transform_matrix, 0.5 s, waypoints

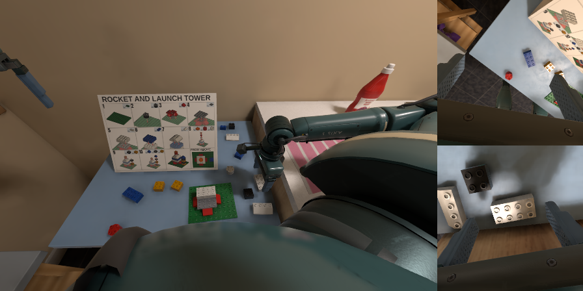R 269 -311 861, 0 1 -100, 92 -39 -1, 86. L 559 208 1141, 0 1 -100, 0 -100 -1, 110. Base. Head -30 46. Camera 99 -40 1309, 60 -35 -72, -50 -87 0
right matrix: 0.393 0.920 -0.003 0.269 0.920 -0.393 0.013 -0.311 0.011 -0.008 -1.000 0.861; gripper: 0.086
left matrix: 1.000 0.001 0.000 0.559 0.001 -1.000 0.006 0.208 0.000 -0.006 -1.000 1.141; gripper: 0.110
base: 0.000 0.000 0.000
head: -0.524 0.799

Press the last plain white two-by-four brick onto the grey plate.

right matrix: 0.394 0.919 0.004 0.268 0.919 -0.394 0.007 -0.317 0.008 0.001 -1.000 0.847
left matrix: 1.000 0.001 0.000 0.559 0.001 -1.000 0.006 0.208 0.000 -0.006 -1.000 1.140
